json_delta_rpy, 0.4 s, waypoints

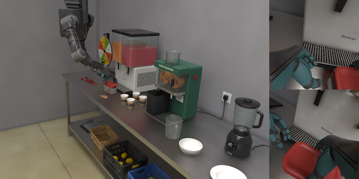R 361 5 92, -13 10 -99, 65 76 -1, 95, tips 15 -13 123, 21 98 125, 4 98 125, -12 98 121. L 286 112 66, 47 -49 -73, -43 -85 30, 40, tips 15 -19 124, 24 -75 126, 6 -74 125, -10 -41 66. Base. Camera 1067 -2419 941, -17 93 -34, 98 20 5

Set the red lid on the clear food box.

{"right": {"position": {"x": 3.9, "y": 0.8, "z": -10.0}, "rotation": {"roll": -1.7, "pitch": 4.1, "yaw": -0.1}, "grip": 0.84, "thumb": {"thumb_x": -0.6, "thumb_y": 13.2, "thumb_z": 3.6}, "index": {"index_x": 0.0, "index_y": -6.5, "index_z": 0.9}, "middle": {"middle_x": 0.0, "middle_y": -6.5, "middle_z": 0.2}, "ring": {"ring_x": 0.0, "ring_y": -1.1, "ring_z": 0.1}}, "left": {"position": {"x": -0.7, "y": 0.5, "z": -0.3}, "thumb": {"thumb_x": 0.0, "thumb_y": 0.7, "thumb_z": 0.0}, "index": {"index_x": 0.0, "index_y": 0.2, "index_z": 0.0}, "ring": {"ring_x": 0.0, "ring_y": 0.0, "ring_z": -0.4}}}
